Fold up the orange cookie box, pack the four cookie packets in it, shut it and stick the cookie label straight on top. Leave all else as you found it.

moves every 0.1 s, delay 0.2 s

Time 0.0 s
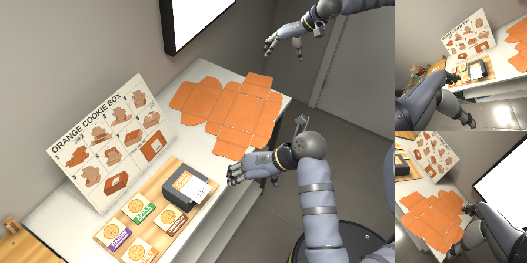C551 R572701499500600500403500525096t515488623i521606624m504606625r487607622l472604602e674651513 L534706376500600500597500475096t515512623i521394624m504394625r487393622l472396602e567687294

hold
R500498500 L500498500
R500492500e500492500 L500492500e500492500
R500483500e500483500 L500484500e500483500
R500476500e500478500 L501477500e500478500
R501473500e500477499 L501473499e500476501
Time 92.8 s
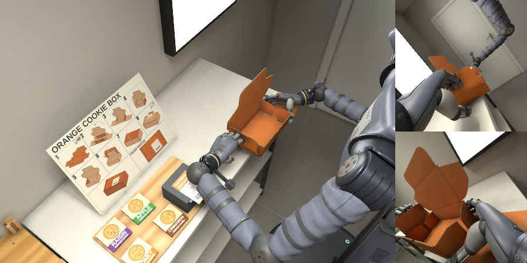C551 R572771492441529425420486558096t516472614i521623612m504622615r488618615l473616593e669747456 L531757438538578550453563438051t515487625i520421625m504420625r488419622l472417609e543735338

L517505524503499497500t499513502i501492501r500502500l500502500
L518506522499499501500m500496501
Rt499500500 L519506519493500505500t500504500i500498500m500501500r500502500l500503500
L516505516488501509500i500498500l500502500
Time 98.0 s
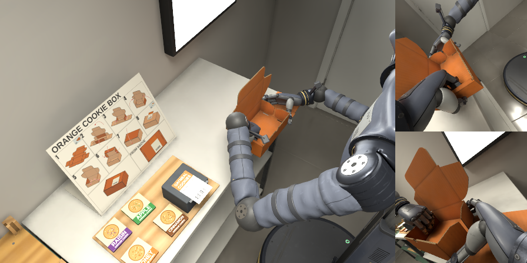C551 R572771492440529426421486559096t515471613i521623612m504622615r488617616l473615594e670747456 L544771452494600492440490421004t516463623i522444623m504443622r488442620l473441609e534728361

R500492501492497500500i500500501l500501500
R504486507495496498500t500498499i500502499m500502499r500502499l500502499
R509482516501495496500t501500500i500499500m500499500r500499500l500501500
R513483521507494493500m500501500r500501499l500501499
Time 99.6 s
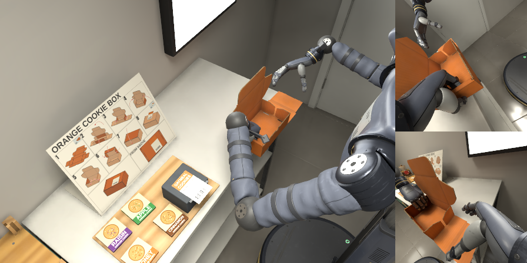C551 R589755516478568430405502532096t515486622i521607623m504608624r488609621l472605601e681730490 L544771453495600492440491421004t515462623i522444623m504442623r488442620l473441609e534728361

Rt500501501
Rt500501500i501500500m500499500l500499501
Rt500498500i500498502m500499501r500499500l499501500
Rt500497499i500499501
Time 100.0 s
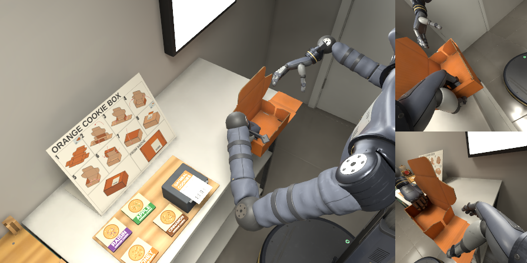C551 R589755516477568430405502532096t515491624i521606623m504608624r488608621l473604602e681730490 L544771453495600492440491421004t515462623i522444623m504442623r488442620l473441609e534728361

hold
Rl500499500
Rl500499500
hold
hold
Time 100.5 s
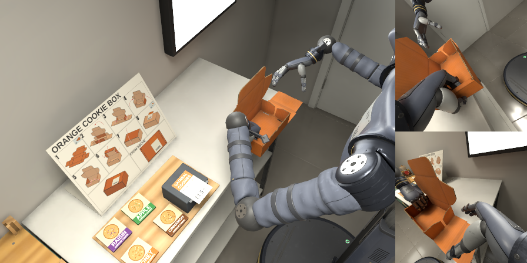C551 R589755516477568430405502532096t515488623i521606624m504607625r488607621l472605602e681730490 L544771453495600492440491421004t515462623i522444623m504442623r488442620l473441609e534728361

Rl500501500
hold
hold
hold
hold
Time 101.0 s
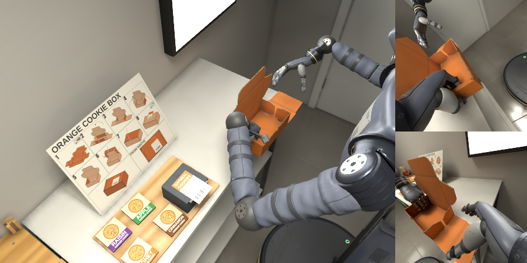C551 R589755516477568430405502532096t515488623i521606624m504607625r488607621l472605602e681730490 L544771453495600492440491421004t515462623i522444623m504442623r488442620l473441609e534728361

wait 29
R503503500507497501500t500504501i500496501m500495500r500495500l500497502
R506506498515495503500t500508501i500492501
R508507497518493504500m500494500r500494500l500497502
R509507496517493504500t500508501i500494501m500494501r499494500l500495503
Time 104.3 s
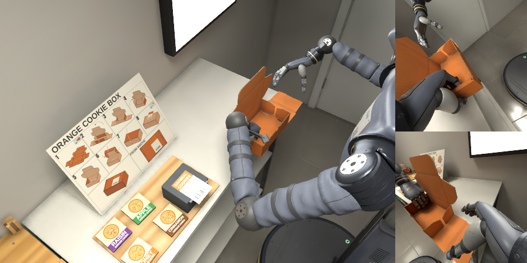C551 R590755516478572434404498530096t515490623i521603625m504604625r488604621l472604603e681730490 L544771453495600492440491421004t516462623i522444623m504442623r488442620l473441609e534728361

R508507497517493504500t500506500i500495500m500494500r499494500l500496502
R508507497517493504500t500507500i500494500m500491500r500494500l501494503
R508507497517494504500t500506500m500495500r500494500l501493503
R509508497517494504500t500507500i500495500m500495500r500494500l500492503
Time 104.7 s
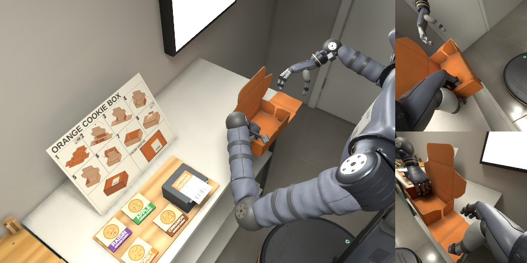C551 R594759515479586453403486518081t515499624i521594626m504597625r487597621l472598606e687730485 L544771453495600492440491421004t515462623i522444623m504442623r488442620l473441609e534728361

R509508498516493505500t500506500i500495500m500495500r500494500l500495502
R508508500515493507500t500506500i500495500m500495500r500494500l500496501
R508508502514494509500t500505500i500495500m500495500r500494500l500495501
R507508503512495511500t500504500i500495500m500495500r500494500l500494500
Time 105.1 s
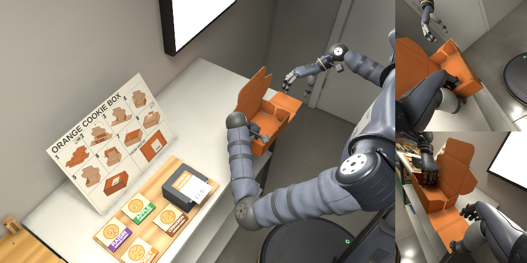C551 R598762514476594474403476503067t515507624i521588625m504589625r487590621l472591609e692730479 L544771453495600492440491421004t515462623i522444623m504442623r488442620l473441609e534728361

R506508507508496514500i500496500m500495500
R505509510505496516500t500504500m500499500
R504512512502496518500t500514499i500493500m500497500
R502517511501496518500t500500501i500499500m500498500
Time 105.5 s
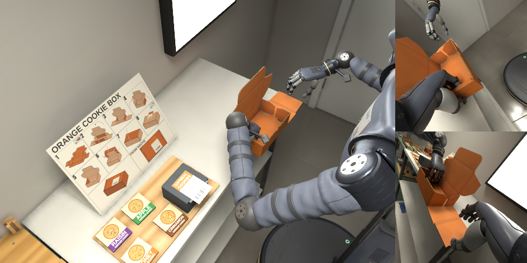C551 R600765516460591486409459492057t515511624i521583625m504584625r488583621l473584609e693733471 L544771453495600492440491421004t515462623i522444623m504442623r488442620l473441609e534728361

R497528506500498514500t500497500m500498500
R490536500500499508500
R482524494500500504500
R478505491500500501500
